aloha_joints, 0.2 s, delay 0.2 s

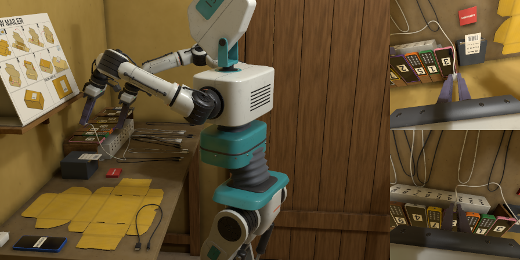R joints 110 3 -122 62 114 -55 27, 631 6 117, 32 15 -94, -44 90 0, 11. L joints 123 28 -123 83 97 -72 75, 616 231 198, 38 19 -91, -44 90 0, 15. Torso joints 358. Base. Camera -717 1406 703, 53 -79 -31, -83 -55 -2
[2.145, 0.494, -2.152, 1.442, 1.689, -1.254, 1.304, 0.12, 1.922, 0.052, -2.138, 1.090, 1.988, -0.966, 0.465, 0.08, 0.358, 0.000, 0.000, 0.000]

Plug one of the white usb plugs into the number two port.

[2.145, 0.494, -2.152, 1.442, 1.689, -1.254, 1.305, 0.00, 1.925, 0.064, -2.132, 1.107, 1.983, -0.959, 0.473, 0.20, 0.358, 0.000, 0.000, 0.001]
